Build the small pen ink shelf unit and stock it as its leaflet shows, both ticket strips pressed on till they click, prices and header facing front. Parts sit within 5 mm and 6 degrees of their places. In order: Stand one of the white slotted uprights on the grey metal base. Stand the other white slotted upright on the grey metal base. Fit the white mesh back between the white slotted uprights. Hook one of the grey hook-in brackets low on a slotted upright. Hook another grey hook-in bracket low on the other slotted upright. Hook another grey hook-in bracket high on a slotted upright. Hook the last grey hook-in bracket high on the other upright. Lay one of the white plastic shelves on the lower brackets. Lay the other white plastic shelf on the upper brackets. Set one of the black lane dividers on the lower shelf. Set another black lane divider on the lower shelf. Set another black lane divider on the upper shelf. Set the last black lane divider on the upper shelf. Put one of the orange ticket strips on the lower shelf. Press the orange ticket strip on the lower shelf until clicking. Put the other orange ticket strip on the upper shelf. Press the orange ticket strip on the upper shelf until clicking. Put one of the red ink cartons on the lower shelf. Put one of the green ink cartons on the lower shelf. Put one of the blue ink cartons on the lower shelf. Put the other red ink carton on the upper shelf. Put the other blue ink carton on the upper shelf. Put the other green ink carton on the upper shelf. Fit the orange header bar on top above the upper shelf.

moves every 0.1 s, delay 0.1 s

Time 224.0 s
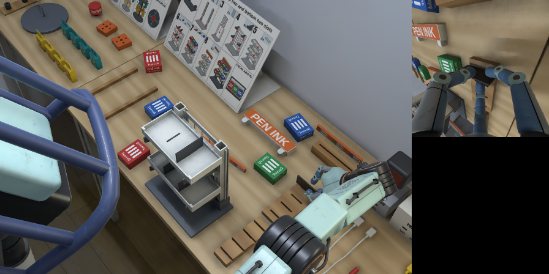C552 R572792429464582545507550414021t500482646i516509647m484509647e536712343

hold
Rt500505500i496497500m505497500
hold
Ri496497500
Rt500505500i495498500m505497500
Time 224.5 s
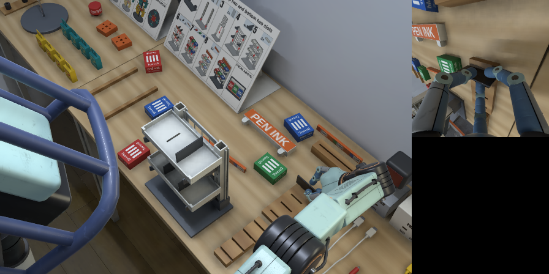C552 R572792429464582545507550414015t500485646i514508647m486508647e536712343

Ri496498500m505497500
Rt500505500i495498500m505497500
Rt500505500i495497500m501500499
Rt500506500i499500500
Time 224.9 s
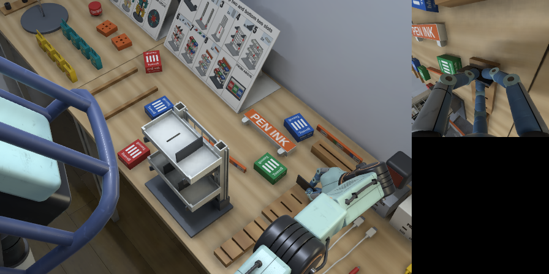C552 R572792429464582545507550414007t500489647i510506647m490506648e536712343

R500501500t500503499i498499499m504498498
Rt500512492i483491488m521488487
Rt500523483i470482474m534480473
Rt500531475i463479462m541476459
